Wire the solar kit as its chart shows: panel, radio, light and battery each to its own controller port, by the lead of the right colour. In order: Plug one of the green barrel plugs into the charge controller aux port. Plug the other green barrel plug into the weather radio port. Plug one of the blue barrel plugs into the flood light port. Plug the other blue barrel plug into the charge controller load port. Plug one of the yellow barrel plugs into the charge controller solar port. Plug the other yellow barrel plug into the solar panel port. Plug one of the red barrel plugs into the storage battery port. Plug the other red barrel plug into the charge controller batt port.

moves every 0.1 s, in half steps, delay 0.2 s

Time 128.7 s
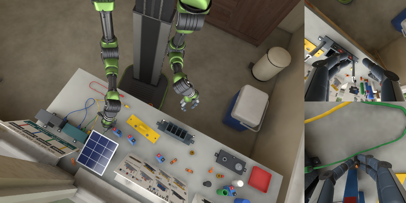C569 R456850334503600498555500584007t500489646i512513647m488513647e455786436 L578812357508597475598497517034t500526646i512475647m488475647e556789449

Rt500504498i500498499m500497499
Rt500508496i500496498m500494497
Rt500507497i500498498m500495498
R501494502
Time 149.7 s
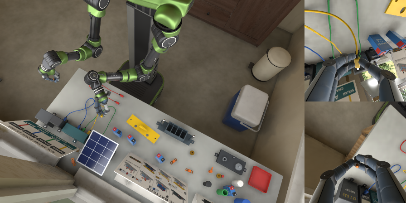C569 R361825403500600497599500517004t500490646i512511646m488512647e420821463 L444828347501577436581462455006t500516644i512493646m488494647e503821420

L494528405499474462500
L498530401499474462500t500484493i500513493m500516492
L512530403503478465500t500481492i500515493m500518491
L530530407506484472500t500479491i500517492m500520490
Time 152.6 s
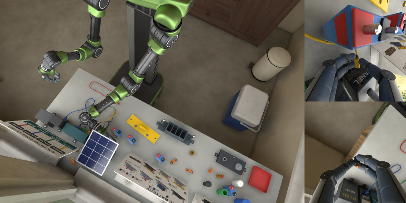C569 R361825403500600497599500517004t500490646i512511646m488512647e420821463 L462846306553578466557437447006t500516644i512493646m488494647e487804392

L495498489
hold
Lt500483493i500514494m500517492
Lt500481491i500516492m500519490
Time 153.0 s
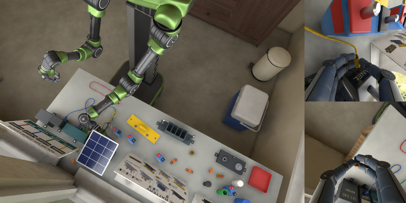C569 R361825403500600497599500517004t500490646i512511646m488512647e420821463 L461846305553577466557437447006t500516644i512493646m488494647e486803390

L501498497t500478490i500518491m500521489
L503498501
hold
hold
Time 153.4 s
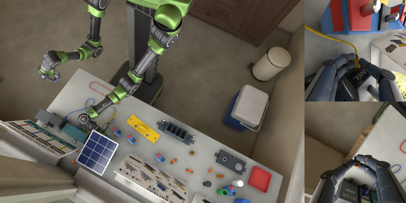C569 R361825403500600497599500517004t500490646i512511646m488512647e420821463 L461846304553577465557437447006t500516644i512493646m488494647e486802390

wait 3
Lt500480491i500516492m500519490
L503498501t500486494i500512494m500515492
L504500503
L506500504
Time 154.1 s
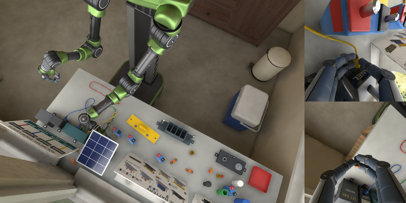C569 R361825403500600497599500517004t500490646i512511646m488512647e420821463 L461846305553577465557437447006t500516644i512493646m488494647e486803390

hold
Rt500507497i500498500m500494498 L504500498
L500500496
L498500492t500484494i500513494m500516493
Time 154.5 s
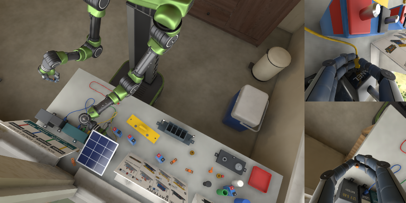C569 R361825403500600497599500517004t500490646i512511647m488512647e420821463 L461846305553577465557437446006t500516644i512493646m488494647e486803391

Ri500496498 L497498488t500482492i500515493m500518491
Lt500480491i500517492m500520490
L503498501t500479490i500518491m500521489
hold
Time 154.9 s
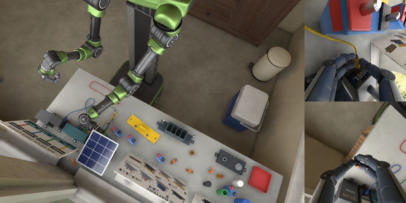C569 R361825403500600497599500517004t500490645i512511647m488512647e420821463 L461846304553577465557437447006t500516644i512492646m488494647e486802390

hold
L504500503
hold
hold
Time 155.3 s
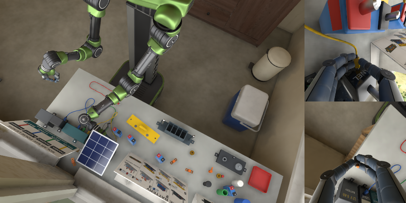C569 R361825403500600497599500517004t500490645i512511646m488512647e420821463 L461846304553577465557437446006t500516643i512493646m488494647e486803390

L503498501t500483493i500514493m500517492
L501498497t500486494i500512494m500515493
L498498492
L497498488
L495498485t500483493i500515493m500517492
L494498483t500481492i500517492m500519491
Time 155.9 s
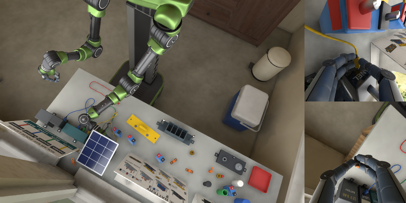C569 R361825403500600497599500517004t500490645i512511646m488512647e420821463 L461846304553577465557437446006t500516643i512492646m488494647e485802390

L493498481t500479490i500519491m500521489
hold
hold
hold
